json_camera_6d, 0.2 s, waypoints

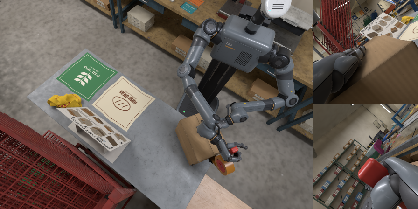R 424 249 890, 98 19 -4, -19 88 -44, 10, tips 19 7 123, 24 34 76, 6 33 75, -12 29 72. L 330 158 1208, -44 50 75, 83 -10 55, 28, tips 57 -103 74, 33 -143 96, 6 -153 101, -22 -144 97. Base. Camera 1299, 7 -42 -91
{"right": {"position": [0.424, 0.249, 0.890], "rotation": [0.048, -0.436, -0.899, -0.193, 0.879, -0.437], "gripper": 0.010, "thumb": [0.019, 0.007, 0.123], "index": [0.024, 0.034, 0.076], "middle": [0.006, 0.033, 0.075], "ring": [-0.012, 0.029, 0.072]}, "left": {"position": [0.330, 0.158, 1.208], "rotation": [-0.349, -0.861, 0.369, 0.828, -0.099, 0.553], "gripper": 0.028, "thumb": [0.057, -0.103, 0.074], "index": [0.033, -0.143, 0.096], "middle": [0.006, -0.153, 0.101], "ring": [-0.022, -0.144, 0.097]}, "base": [0.000, 0.000, 0.000]}

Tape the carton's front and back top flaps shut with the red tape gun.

{"right": {"position": [0.423, 0.247, 0.891], "rotation": [0.057, -0.422, -0.905, -0.194, 0.884, -0.425], "gripper": 0.011, "thumb": [0.019, 0.006, 0.123], "index": [0.024, 0.034, 0.072], "middle": [0.006, 0.034, 0.072], "ring": [-0.012, 0.029, 0.069]}, "left": {"position": [0.330, 0.160, 1.212], "rotation": [-0.350, -0.861, 0.369, 0.835, -0.108, 0.540], "gripper": 0.026, "thumb": [0.057, -0.103, 0.075], "index": [0.033, -0.141, 0.098], "middle": [0.006, -0.152, 0.103], "ring": [-0.022, -0.143, 0.099]}, "base": [0.000, 0.000, 0.000]}
